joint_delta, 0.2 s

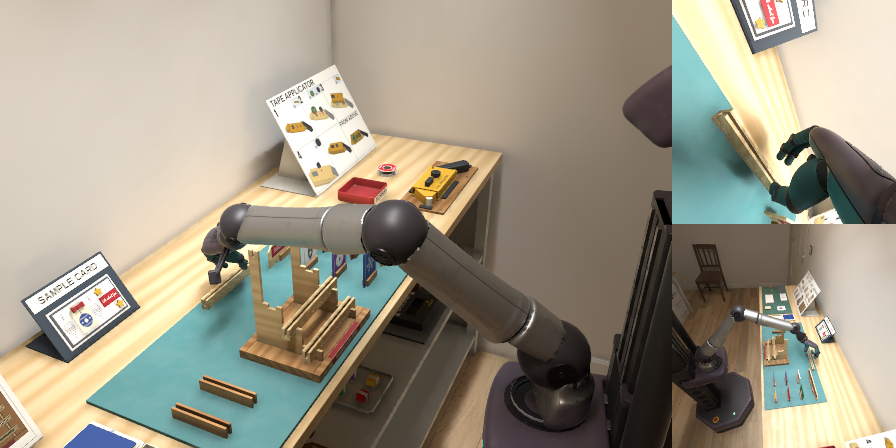R joints -13 49 -38 64 -10 35 1, 725 -194 59, -12 -58 -81, 98 -20 0, 32, tips 15 23 124, 24 70 126, 6 70 125, -10 40 66, -21 39 60. Torso joints 501. Base. Camera 160 902 796, 25 -84 -47, -96 -27 -2

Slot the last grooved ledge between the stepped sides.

R498519494518499472519501t500500500i500500500m500500500l500500500
